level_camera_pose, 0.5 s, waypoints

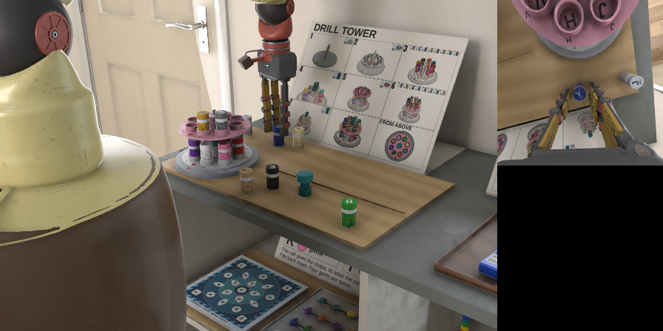R 47 490 1369, 0 100 -1, -51 0 86, 36. Base. Camera 550, -2 40 92, 100 5 0
R512623592500600499449500586036 B500500500

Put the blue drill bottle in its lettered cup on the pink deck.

R512623592500600499449500586017
